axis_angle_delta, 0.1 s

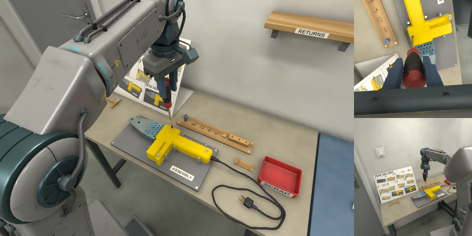R 484 118 217, 0 1 -100, -100 2 0, 32. Camera 192 -193 567, 49 46 -74, 67 -74 -3

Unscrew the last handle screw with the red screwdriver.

position: -0.3 -0.1 -0.2; rotation: -0.02 0.00 1.00 31.5; gripper: 2.3
